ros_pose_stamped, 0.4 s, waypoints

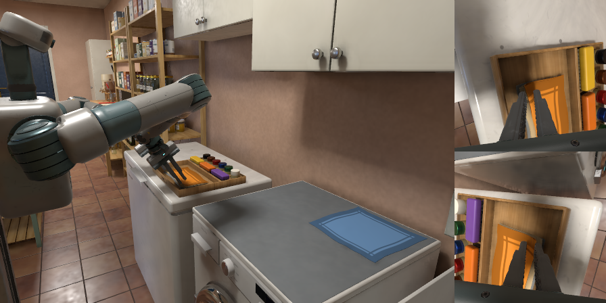R 568 117 48, 53 -5 -85, -85 7 -53, 15. L 586 329 46, 53 -5 -85, 84 -7 53, 15. Base. Camera 49 -979 505, 55 79 -27, 82 -57 0
right_pose: {position: {x: 0.5683, y: 0.1166, z: 0.0477}, orientation: {x: -0.652, y: 0.707, z: -0.203, w: 0.185}}
right_gripper: {position: 0.0145}
left_pose: {position: {x: 0.5863, y: 0.3288, z: 0.0461}, orientation: {x: 0.706, y: 0.652, z: 0.186, w: 0.204}}
left_gripper: {position: 0.0145}
base: {forward: 0.0000, left: 0.0000, turn_left: 0.000}

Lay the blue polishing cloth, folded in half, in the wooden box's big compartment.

right_pose: {position: {x: 0.5528, y: 0.1167, z: 0.1037}, orientation: {x: -0.652, y: 0.708, z: -0.201, w: 0.183}}
left_pose: {position: {x: 0.5712, y: 0.3285, z: 0.1009}, orientation: {x: 0.706, y: 0.653, z: 0.184, w: 0.203}}
